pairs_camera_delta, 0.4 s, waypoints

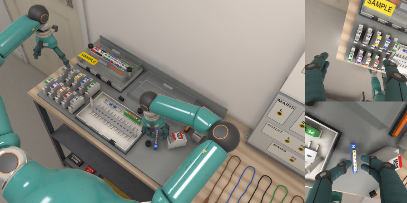R 18 140 1226, 12 60 79, 99 0 -16, 21, tips 0 -20 145, 12 19 147, -12 19 146. L -433 -181 1274, -6 60 80, 93 32 -17, 126, tips 0 75 145, 12 -74 147, -12 -74 147. Base. Camera 1126, 6 -59 -80

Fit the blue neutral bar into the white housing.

R: position x=-3 y=+13 z=+18 rotation rx=+0.0 ry=+0.1 rz=-0.1 grip=+1 thumb thumb_x=+0 thumb_y=-1 thumb_z=+0 index index_x=+0 index_y=+0 index_z=+0 middle middle_x=+0 middle_y=+0 middle_z=+0 | L: position x=+0 y=+0 z=+0 | base forward=+0 left=+0 turn_left=+0.0
